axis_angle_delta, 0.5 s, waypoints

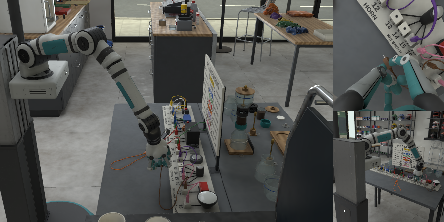R 637 -279 90, 22 19 -96, -1 -98 -19, 39, tips 0 28 99, 11 -2 142, 16 21 108, -16 21 108, -12 -3 143. Base. Camera 561 -1636 1022, 6 90 -44, 100 -6 2

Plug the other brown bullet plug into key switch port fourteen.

position: 0.3 2.2 5.0; rotation: -0.74 -0.28 0.61 34.1; gripper: 3.8; thumb: 0.0 0.0 0.0; index: -1.2 0.0 -0.7; middle: 0.0 0.0 0.0; ring: 0.0 0.0 0.1; little: 1.2 0.1 -0.7
base: 0.0 0.0 0.0
